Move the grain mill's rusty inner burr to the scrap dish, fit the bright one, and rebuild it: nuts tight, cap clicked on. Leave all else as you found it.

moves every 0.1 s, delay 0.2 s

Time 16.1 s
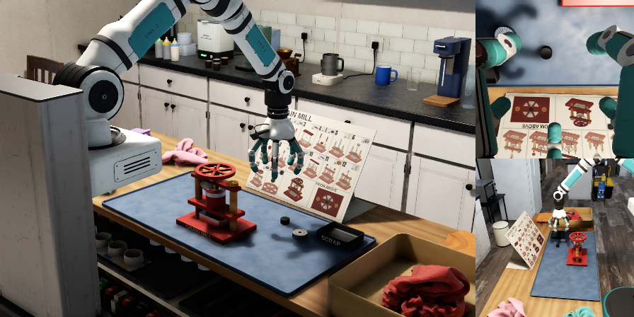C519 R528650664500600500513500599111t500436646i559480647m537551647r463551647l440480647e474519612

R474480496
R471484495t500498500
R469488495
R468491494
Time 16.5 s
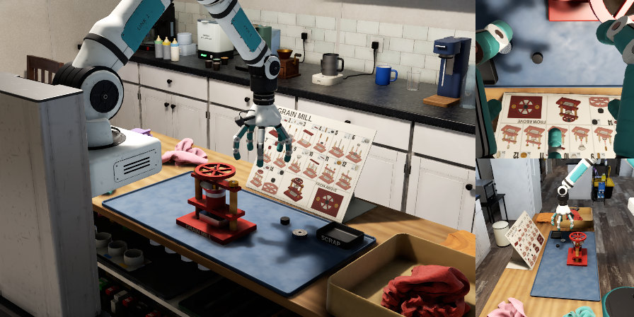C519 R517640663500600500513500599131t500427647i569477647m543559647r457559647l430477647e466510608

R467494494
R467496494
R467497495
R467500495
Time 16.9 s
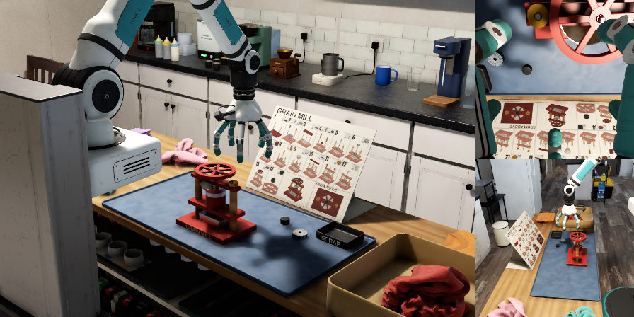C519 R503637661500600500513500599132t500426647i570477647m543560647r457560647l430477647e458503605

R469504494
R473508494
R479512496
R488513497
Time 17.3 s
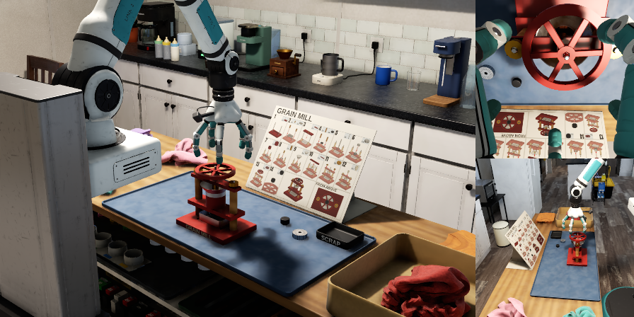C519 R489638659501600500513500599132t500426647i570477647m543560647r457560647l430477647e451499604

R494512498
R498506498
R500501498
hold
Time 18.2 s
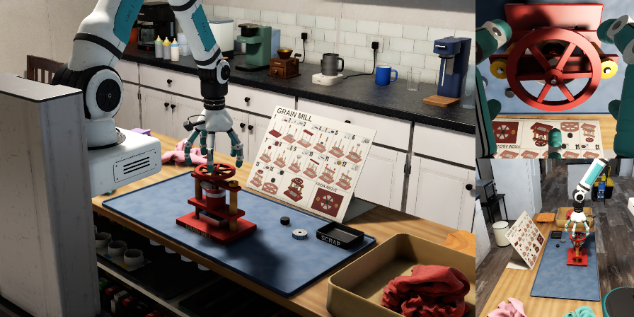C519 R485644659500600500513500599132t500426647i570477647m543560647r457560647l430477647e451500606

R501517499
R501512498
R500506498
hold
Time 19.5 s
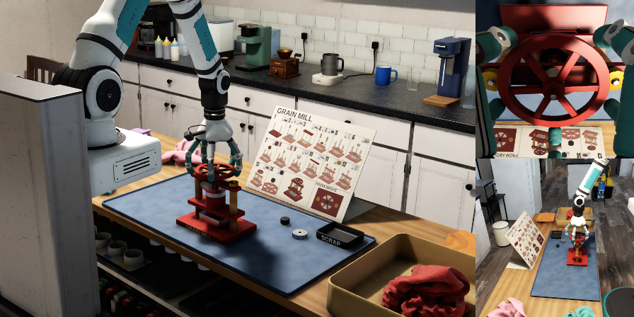C519 R485651659500600500513500599118t500433647i564479647m539554647r461554647l436479647e453504610

Rt500503500i496501500m497496500r503496500l505502500
Rt500499500i496501500m497496500r500499500l501500500
Rt500501500i498501500m499498500r501498500l502501500
Rt500505500i494502500m496494500r504494500l507502500
Rt500509500i489504499m493490499r508489499l513504499
Rt500510500i487504499m492489499r509488499l514505499
R500499498m492489499
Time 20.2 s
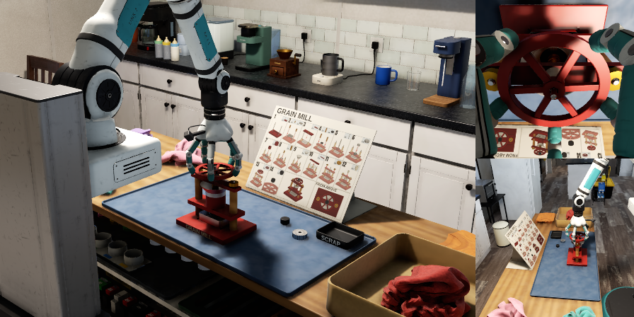C519 R485651659500600500513500599109t500435647i560481646m536549646r464550646l441481646e453504610

R500496498
R500493498
R500490499
R500488499
R501484499
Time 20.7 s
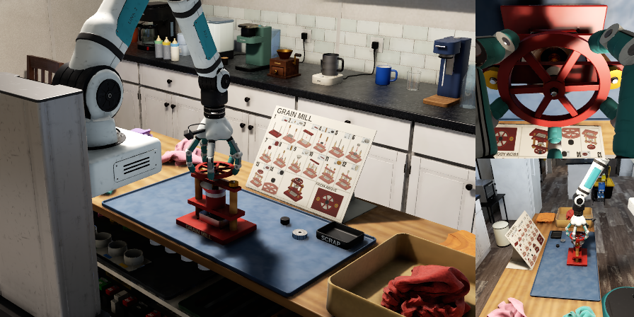C519 R485649659500600500513500599109t500435647i560481646m536549646r464550646l441481646e452503609

R501484498
R500489499
hold
hold
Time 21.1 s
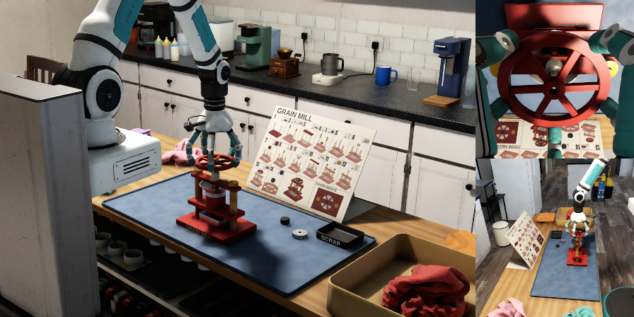C519 R485643659500600500513500599109t500435647i560481646m536549646r464550646l441481646e451500606

R501499498
R499498499
R493493505
R485489512
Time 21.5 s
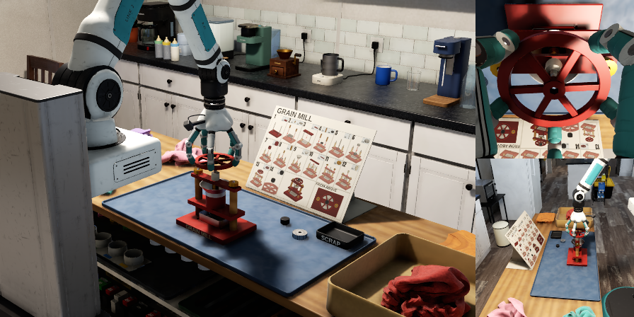C519 R485643659500600500513500599109t500435647i560481646m536549646r464550646l441481646e450500606

R475491522
R466497531
R462503534
R462505535
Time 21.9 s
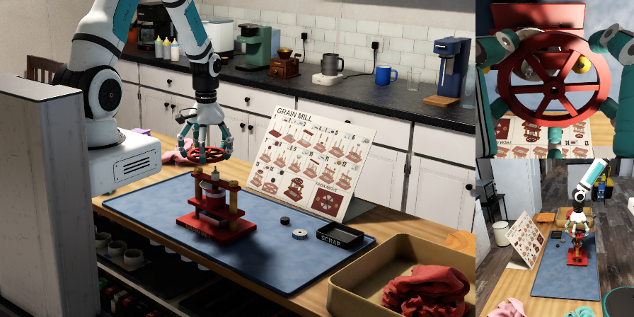C519 R477640666500600500513500599109t500435647i560481646m536549646r464550646l441481646e447500607

R462507534
R463510532
R467520528
R473530524
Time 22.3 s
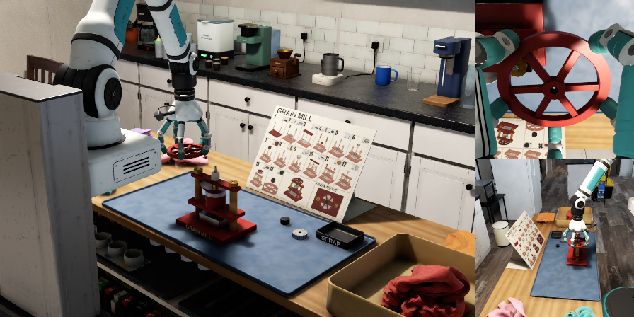C519 R460643682500600500513500599109t500435647i560481646m536549646r464550646l441481646e441504616

R480540518i487503499m491490499
R486546512
R491549507
R494550505
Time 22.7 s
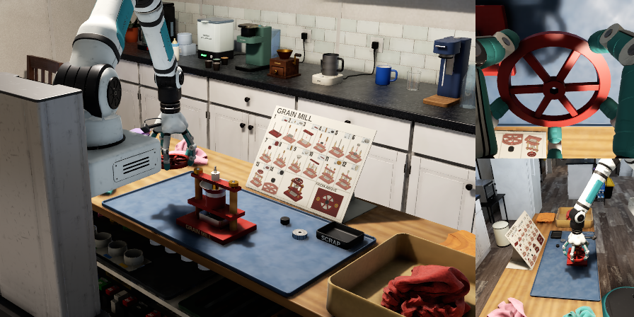C519 R450658693500600499513500599109t500435647i560480646m536549646r464550646l441481646e437514628

R496550502
R498549500
R499542499
R500533499
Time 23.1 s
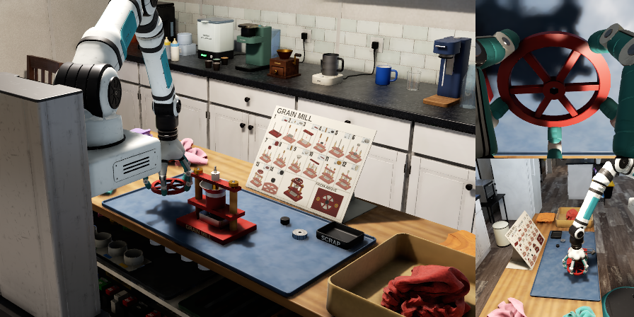C519 R447683695500600500513500599109t500435647i559480646m536549646r464550646l441481646e437534641

R500521499
R500513498t500507500i490502500m493493500r507492500l510503500
R500505499t500502500i497501500m498497500r502497500l503501500
Rt500499500i501500500m501500500r500501500l499500500
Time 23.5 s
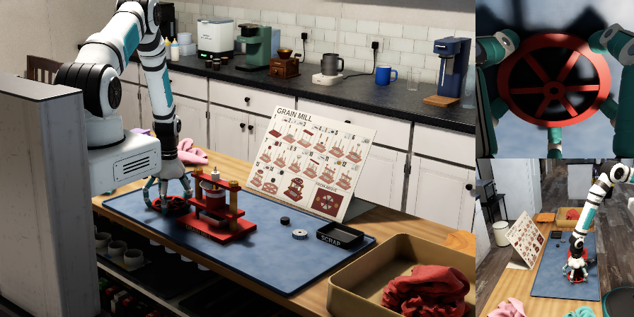C519 R447694695500600500513500599109t500435647i560480646m536549646r464550646l441481647e438543645

hold
Rt500499500i501500500m500501500r500501500l499500500
Rt500499500m500501500r499501500l499500500
Rt500497500i503499500m501503500r498502500l497499500
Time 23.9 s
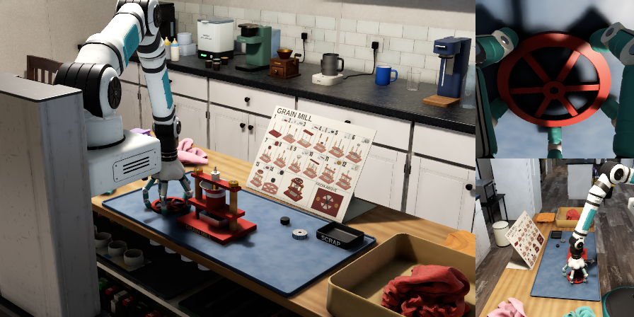C519 R447694695500600500513500599113t500433647i561480646m537551646r463551646l440480646e438543645

Rt500494500i507498500m505508500r495507500l492498500
Ri509497500m507510500r493509500l489497500
Rt500498500i509497500m507509500r495507500l489497500
Ri506498500m502503500r499502500
Rm499499500r501499500
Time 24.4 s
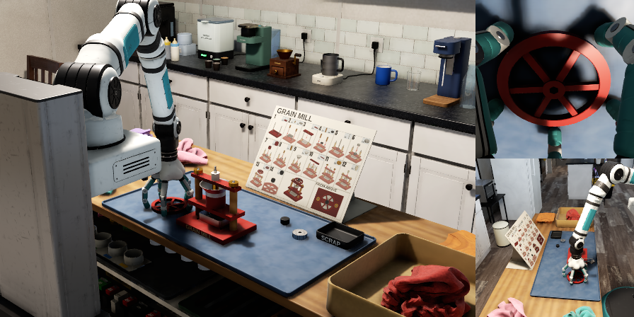C519 R447694695500600500513500599129t500428647i568478646m542559647r457559647l432478646e438543645

Rm498497500
Rr501498500l500501500
Ri499501500r501498500l501501500
Rl502501500
Ri498501500l503501500
R500499498i497501500l503501500
R500494498l503501500
R500487499500501500500
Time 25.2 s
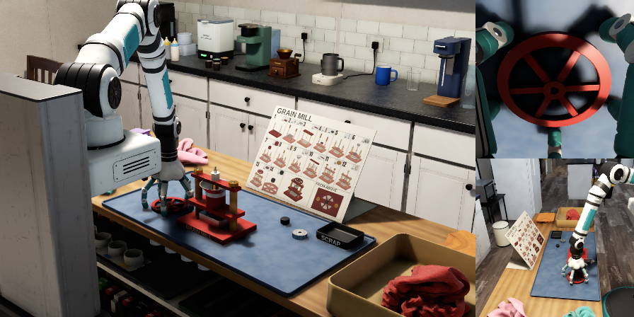C519 R447694695500600500513500599128t500428647i571477646m542559646r458558646l428477646e438543645

R501479499500505500500
R501473499500511500500i498501500m499498500r502498500l503500500
R501468498500518500500t500504500i494502500m497496500r504495500l506501500
R501467497500525500500t500507500i492502500m495493500r505493500l508502500
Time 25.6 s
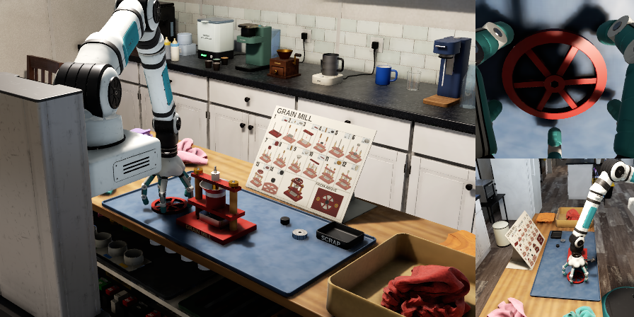C519 R447688695500600500518500598127t500428647i569478646m542558647r458558646l431478646e437537642

R502467497500529500500t500510500i490503500m494492500r506492500l510503500
R503469497500531500500t500509500i490503500m493491500r506491500l510504500
R504471496500531500500t500507500i489504500m493491500r507491500l511504500
R504473495499531500500t500505500i489504500m493491500r507491500l511504500
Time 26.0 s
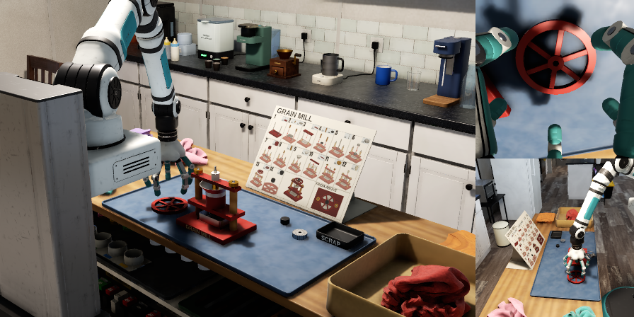C519 R447676695500600500548499588112t500435647i561480646m538552646r463551646l439480646e437528638

R504474494499531501500t500505500i489504500m493490500r507491500l511503500
R505475494500532500500t500507500i489503500m493490500r507490500l511503500
R507476493500532500500t500509500i489503500m493490500r507490500l511504500
R507477492500531500500t500510500i489503500m494491500r507490500l511504500
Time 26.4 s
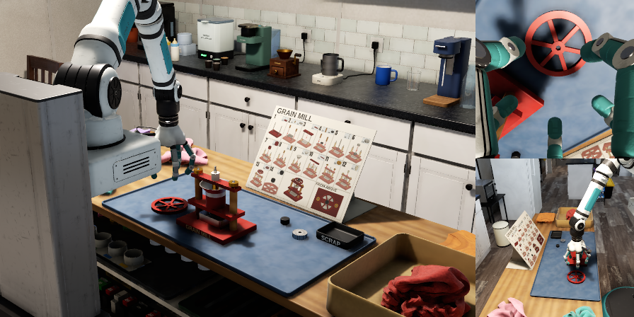C519 R449665693500600500583500556088t500443647i548485646m529541647r471540646l452485646e437520633

R508478491500531500500t500511500i489504500m494491500r507491500l511504500
R510479490500531500500t500511500i489504500m494491500r504495500l510503500
R512480488500532500500t500511500i495502500m497496500r503496500l504501500
R513482487500532500500t500511500i496501500m497497500r502497500l504501500
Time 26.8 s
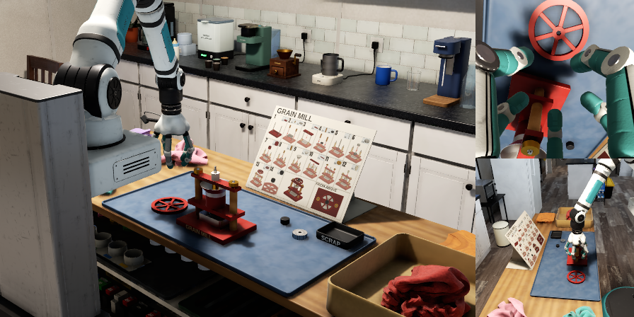C519 R452655690500600500599500513062t500456647i535488647m522530647r479529647l465489646e437513627

R514485485500531500500t500502499i497501499m498497499r502497499l503501499
R516487484500531500500t500504498i491503497m494492497r505492497l510503497
R518489482500531500500t500503500i499500500m500499500r500499500l501500500
R520491481500532500500t500502500i499500500m499499500r500499500l501500500
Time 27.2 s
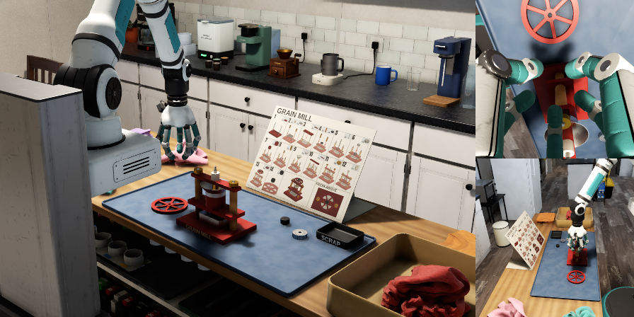C519 R457648685500600500594500466045t500468647i529491646m517524647r483524646l471491646e439508621

R521495478499531500500t500504499i496501498m497496498r503496498l504501498
R522498478500530500500t500501501i502499501m501502501r499502501l498500501
R519505481500525500500t500501500i499500500m501500500r501500500l500501500
R514510485500520500500t500499501i504499502m503504502r498504502l496499502
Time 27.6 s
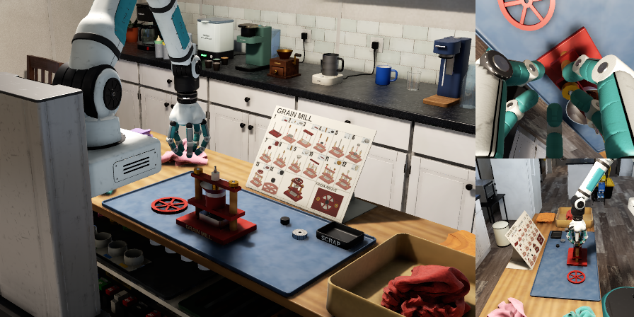C519 R466644676500600500565500424035t500471645i523492645m514519645r485520645l477492644e443503614

R508513490499514500500r498502501
R504512495500509499500r498502501
R501507498500505499500
hold
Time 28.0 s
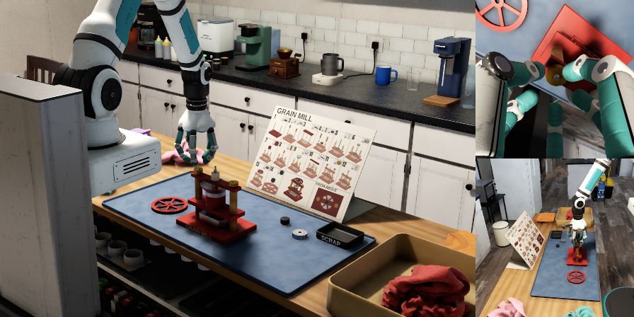C519 R471648671499600500543500410040t500471646i526491646m516522646r484523646l474492646e446505615

hold
hold
R500505499
R501511499
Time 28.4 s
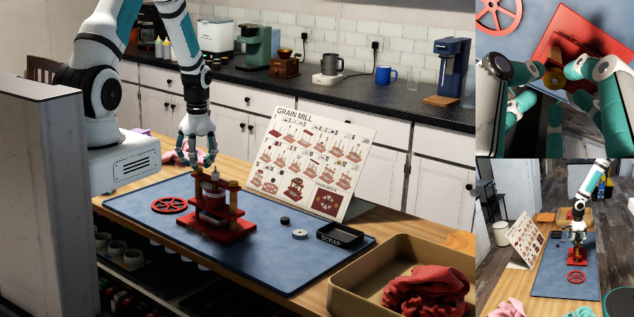C519 R472650671500600500539500408042t500471647i527491647m517523647r483523646l473491646e447505616

R501513498
R500509498
R500504498
hold
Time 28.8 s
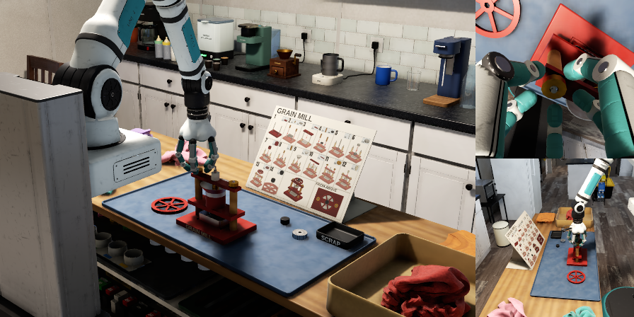C519 R472655671500600499539499408042t500471647i527491647m517523647r483523646l473491646e448508618

hold
Rt500502500i498500500m499498500r501499500l501500500
Rt500505500i495501500m497496500r503496500l504501500
Rt500505500i495502500m497496500
Rt500505500i495502500m497496500r503496500l505501500
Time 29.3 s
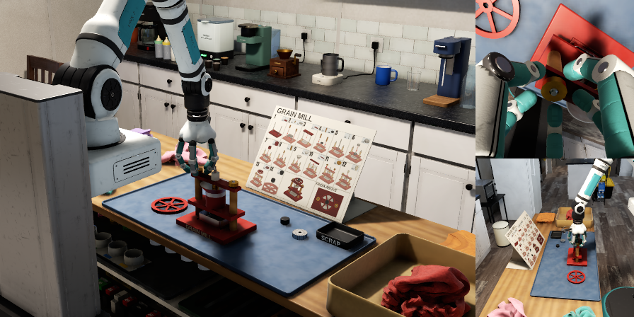C519 R472655671500600500539500408038t500473647i525491647m516522647r484522647l474492647e448508619

Rt500505500i495502500m497496500r503496500l505501500
Rt500505500i495502500m497496500r503496500l505502500
Rt500505500i495502500m496495500r503496500l505502500
Rt500505500i495502500m496495500r503496500l500501500
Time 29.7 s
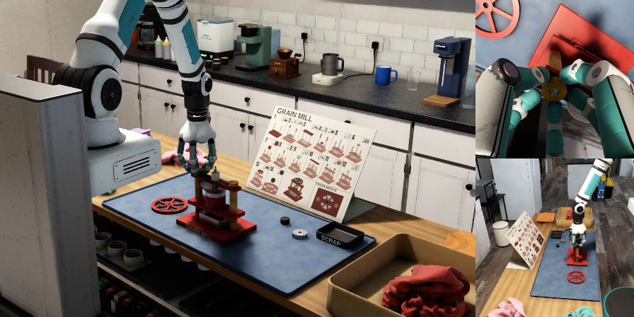C519 R472655671500600500539500408026t500479647i520494647m512517647r487517647l479493647e448508619

Rt500501499i497501499m498498499r501498499l503501499
Rt500507495i488503493m493490493r507490493l512504493
Rt500514491i480506486m488483486r513483487l522507487
Rt500518489i475508483m485479483r515479484l526508483
R500499499500496500500i476507484m485481484r515480485
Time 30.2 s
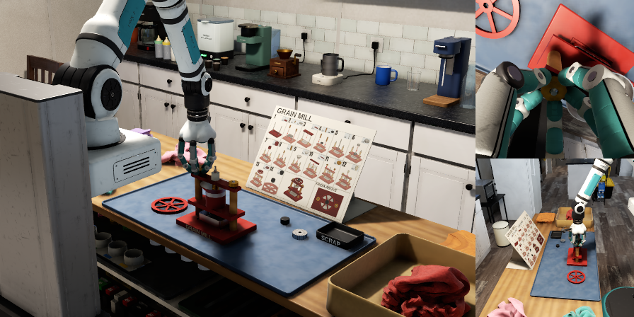C519 R472655671500600500539500408021t500481646i518495647m511514647r489515646l481494647e448508619

R500499499500477500500r515481485l525506485
R500498499500457500500
R500498499501448500500
R500498499501446500500
